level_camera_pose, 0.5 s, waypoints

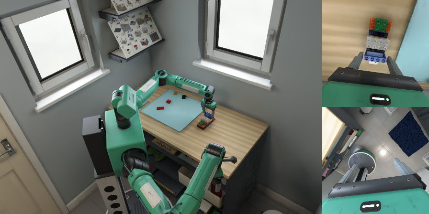R 171 1103 778, 0 100 0, 20 0 -98, 110. L 257 1292 1512, 0 100 1, -72 -1 70, 73. Base. Camera 1374, -5 62 78, 100 8 0
R543776444500600500520500402110 L564823628500600501428499570073 B500500500

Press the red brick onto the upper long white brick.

L555814637500600501427500569046
